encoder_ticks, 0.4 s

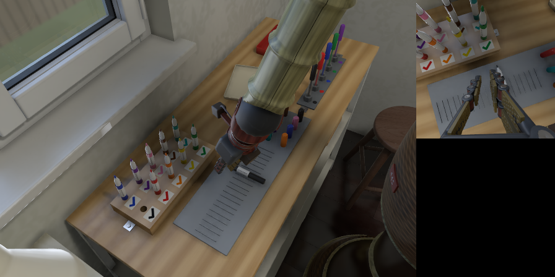R joints -7 18 63 81 -83 15 -56, 575 -8 78, 29 -23 -93, -60 -80 1, 19. Torso joints 351. Camera 463 476 755, 19 -63 -76, -97 -23 -6
1972,2257,2760,2971,1104,2220,1413,19,351

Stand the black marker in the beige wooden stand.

2047,2440,2438,3174,1265,2120,1118,19,351
